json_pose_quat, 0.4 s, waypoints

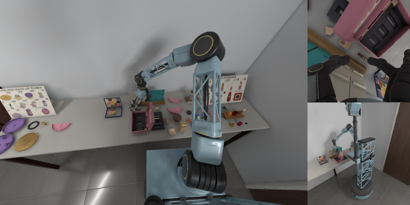R 630 270 948, -9 4 -100, -66 75 9, 48, tips 0 -37 158, 30 124 157, 0 34 161, -30 124 157. Base. Camera 16 200 1705, 63 -3 -78, -5 -100 0
{"arm": {"position": [0.630, 0.270, 0.948], "rotation": [0.036, 0.352, -0.935, -0.033], "gripper": 0.048, "thumb": [0.000, -0.037, 0.158], "index": [0.030, 0.124, 0.157], "middle": [0.000, 0.034, 0.161], "ring": [-0.030, 0.124, 0.157]}, "base": [0.000, 0.000, 0.000]}

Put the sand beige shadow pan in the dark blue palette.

{"arm": {"position": [0.650, 0.170, 0.957], "rotation": [0.063, 0.066, -0.994, -0.062], "index": [0.030, 0.125, 0.157]}}
